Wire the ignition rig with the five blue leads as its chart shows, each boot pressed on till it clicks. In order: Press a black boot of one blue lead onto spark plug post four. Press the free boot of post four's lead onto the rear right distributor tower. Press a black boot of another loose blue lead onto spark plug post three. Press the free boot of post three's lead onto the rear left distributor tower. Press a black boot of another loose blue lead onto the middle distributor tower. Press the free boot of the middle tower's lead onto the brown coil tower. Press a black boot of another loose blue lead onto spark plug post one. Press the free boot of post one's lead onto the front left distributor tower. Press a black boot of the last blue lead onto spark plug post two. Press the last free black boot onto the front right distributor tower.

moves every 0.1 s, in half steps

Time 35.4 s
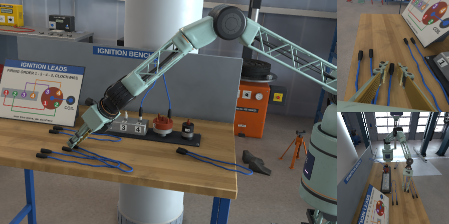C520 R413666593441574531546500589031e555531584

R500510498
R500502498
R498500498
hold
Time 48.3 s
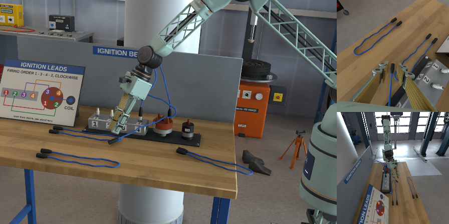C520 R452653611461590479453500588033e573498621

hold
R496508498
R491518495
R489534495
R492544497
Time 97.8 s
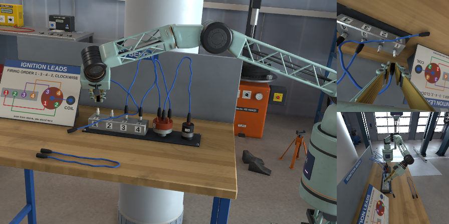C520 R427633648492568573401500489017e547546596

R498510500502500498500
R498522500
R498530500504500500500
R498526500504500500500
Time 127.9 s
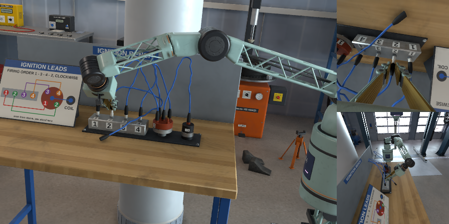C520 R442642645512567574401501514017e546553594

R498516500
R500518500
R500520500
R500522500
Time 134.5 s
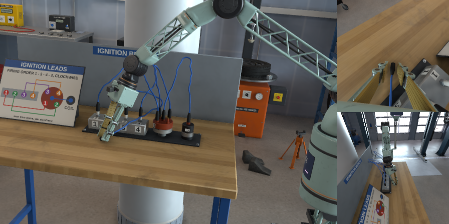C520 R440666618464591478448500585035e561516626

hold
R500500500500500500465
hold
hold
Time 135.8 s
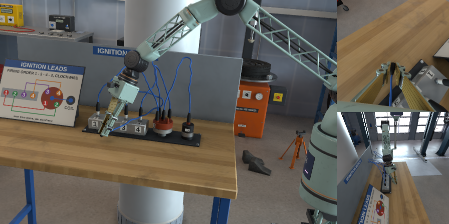C520 R440660618463591479448499586017e563512626

R514434501511492491500
R518430502519486484500
R520438502526482482500
R518450502528482479500
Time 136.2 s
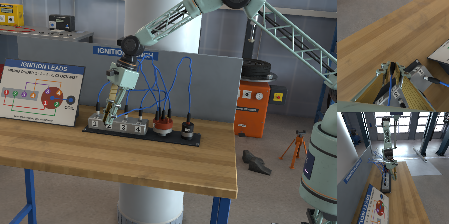C520 R444647618472595486440495580017e567506622

R520456502530482479500
R520458504530482479500
R520458502530482479500
R520458502532482479500
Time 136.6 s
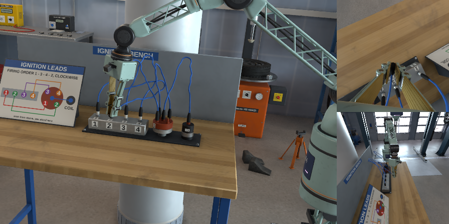C520 R448637619488599504428488568017e567505614

R522458502532482479500
R524458502532482479500
R524458502532482479500
R524458502532482479500
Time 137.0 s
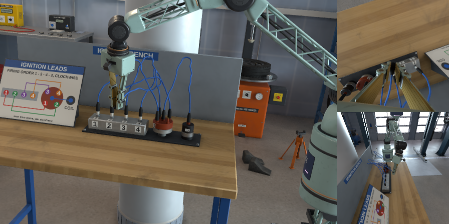C520 R453627620499597524417486554017e566507606

R524460502532482479500
R526462504532484479500
R530464501532484479500
R534466501532482479500
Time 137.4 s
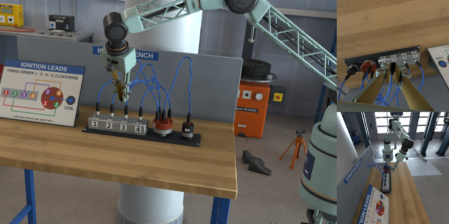C520 R459619620506590543409487540017e566508597

R538470501532482479500
R540472500532482479500
R542476498530482479500
R548478498530482479500
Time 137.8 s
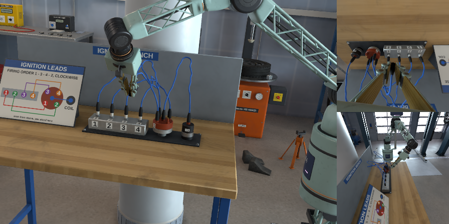C520 R468613620510578562403493525017e568507588

R560482497530484481500
R576486495528486481500
R594498493519490486500
R604510493
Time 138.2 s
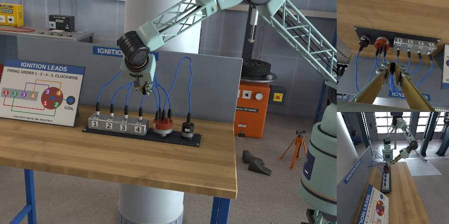C520 R485612619509566575401499513017e575499581

R606524498502502496500
R599536505
R584550514
R568556522
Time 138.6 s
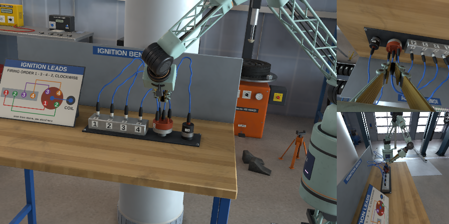C520 R504620621509565576401499513017e583489580

R545556528
R529550528
R514542523
R508534521
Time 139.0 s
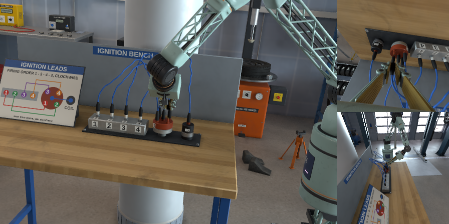C520 R510630627512565575401500515017e581491582

R503524516
R503516510
R502508504
hold
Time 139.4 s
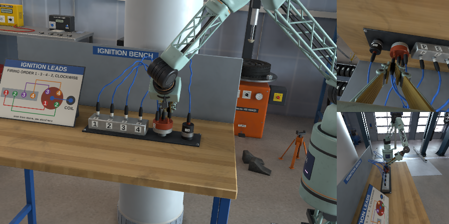C520 R510633629511566575401500515017e580492583

hold
hold
hold
hold
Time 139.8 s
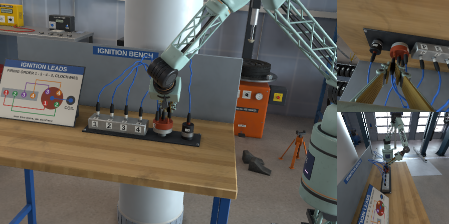C520 R510633629511566575401500515017e580492583

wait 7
R500510500
R498522498
R498528498
R498524498500500502500
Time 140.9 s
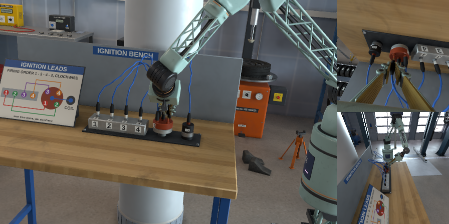C520 R510636629512566575401501515017e578495583

R500520500
R500518500
R500516500
R500516500
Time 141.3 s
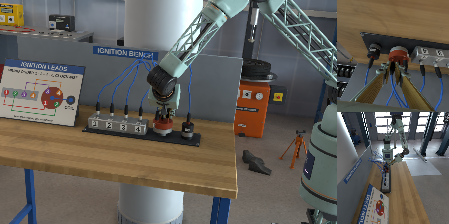C520 R510641629511566575401500515017e576497582

R500516500
R500516500
R500518500
R500522500
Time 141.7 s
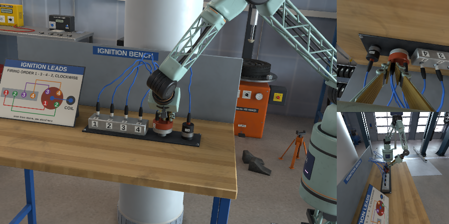C520 R510644629511565575401500515017e575499582

R500522500
R500524500
hold
hold
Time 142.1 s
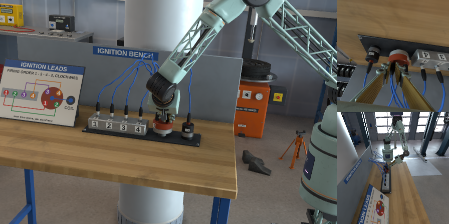C520 R510646629511565576401500515017e574501581

R500512500
R500506500
R500502500
R500498500
hold
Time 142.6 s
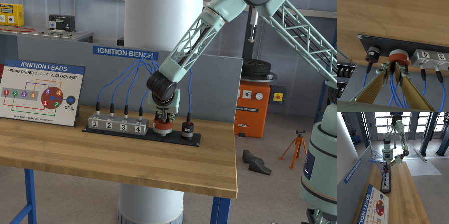C520 R510646629511566575401500515017e574500582

hold
R500498498500500500510
R500498498500500500507
hold
hold
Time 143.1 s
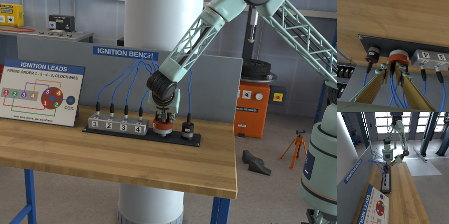C520 R510645629511566574401500515021e574499582

hold
hold
R500496496
R499490490
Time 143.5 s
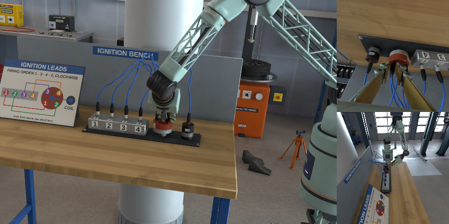C520 R510645628511566574401500515024e575499582

R498482480
R495474472
R495466462
R494458454
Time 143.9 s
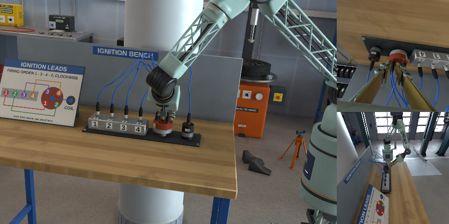C520 R509641624511566574401500515024e577497579

R491450443
R490442431
R489438423
R489438419
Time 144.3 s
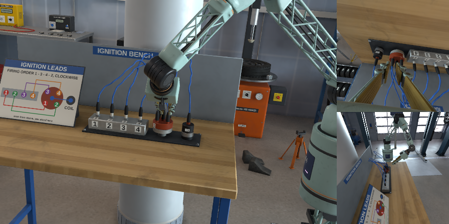C520 R507629611510566574401499514024e582493572

R486448415
R486460409
R485470407
R486478413
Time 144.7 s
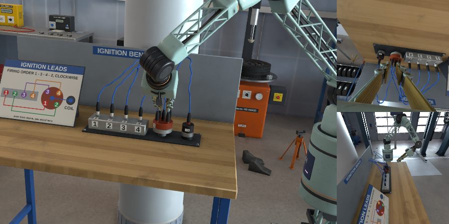C520 R504618589511566574401500515024e584494563

R489484425502500500520
R490488439
R494492454502500500526
R495496472
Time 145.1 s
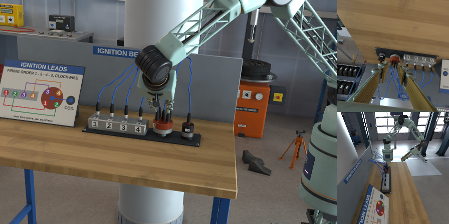C520 R502615576511566575401499515044e584498555

R497498484
hold
hold
R500500502
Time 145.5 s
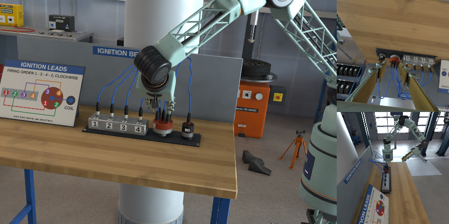C520 R501614573511565575401500515050e584499554

hold
hold
hold
hold
